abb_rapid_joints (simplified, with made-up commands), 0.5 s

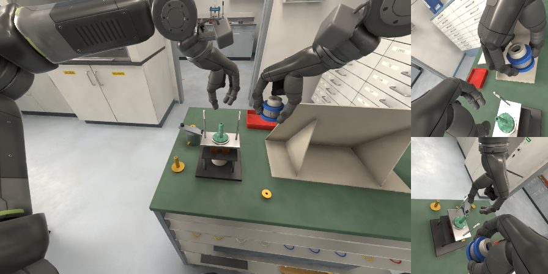R joints 113 31 -71 100 98 -80 22, 442 -19 273, 0 0 -100, 60 80 0, 34, tips 15 21 124, 24 70 125, 6 71 125, -10 43 56, -22 42 51. L joints 134 41 -103 102 105 -64 28, 482 101 262, 0 0 -100, -82 57 0, 28, tips 15 -25 124, 24 -69 125, 6 -68 125, -10 -40 66, -21 -39 60. Torso joints 246. Base. Head 18 37. Camera 117 27 463, 71 24 -66, 30 -95 -3
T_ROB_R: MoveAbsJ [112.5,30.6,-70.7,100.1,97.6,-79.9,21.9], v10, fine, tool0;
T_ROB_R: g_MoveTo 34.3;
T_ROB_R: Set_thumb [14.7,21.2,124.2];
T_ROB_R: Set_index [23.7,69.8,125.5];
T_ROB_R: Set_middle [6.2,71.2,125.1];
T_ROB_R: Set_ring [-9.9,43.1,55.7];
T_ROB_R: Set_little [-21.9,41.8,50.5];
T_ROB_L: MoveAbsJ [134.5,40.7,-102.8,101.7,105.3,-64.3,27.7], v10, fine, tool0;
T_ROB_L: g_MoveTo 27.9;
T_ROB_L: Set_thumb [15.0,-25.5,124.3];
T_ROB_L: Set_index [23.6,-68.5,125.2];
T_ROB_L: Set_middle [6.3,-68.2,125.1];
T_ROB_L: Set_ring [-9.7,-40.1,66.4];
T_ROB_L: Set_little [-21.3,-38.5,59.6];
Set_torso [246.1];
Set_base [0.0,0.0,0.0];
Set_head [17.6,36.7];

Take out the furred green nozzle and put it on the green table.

T_ROB_R: MoveAbsJ [112.6,30.5,-70.7,100.0,97.6,-79.9,22.0], v10, fine, tool0;
T_ROB_R: g_MoveTo 19.4;
T_ROB_R: Set_thumb [15.5,32.2,122.2];
T_ROB_R: Set_index [22.8,64.2,124.3];
T_ROB_R: Set_middle [6.1,66.8,123.8];
T_ROB_R: Set_ring [-10.0,43.4,55.6];
T_ROB_R: Set_little [-21.4,41.4,50.7];
T_ROB_L: MoveAbsJ [130.8,42.3,-104.7,106.5,99.7,-60.0,31.1], v40, fine, tool0;
T_ROB_L: g_MoveTo 23.5;
T_ROB_L: Set_thumb [15.0,-29.5,123.8];
T_ROB_L: Set_index [23.6,-67.0,124.7];
T_ROB_L: Set_middle [6.3,-66.2,124.6];
T_ROB_L: Set_ring [-9.7,-40.2,65.5];
T_ROB_L: Set_little [-21.2,-38.8,58.9];
